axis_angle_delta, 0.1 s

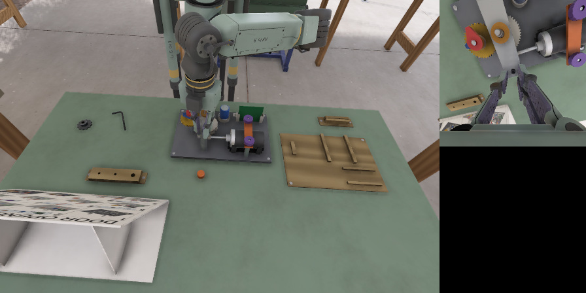R 620 -52 958, 0 1 -100, 48 88 1, 18. Base. Camera 1026 -79 1411, -59 12 -80, 14 99 4

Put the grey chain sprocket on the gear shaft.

position: -0.9 -2.3 2.4; rotation: 0.00 0.00 1.00 1.0; gripper: 4.0
base: 0.0 0.0 0.0
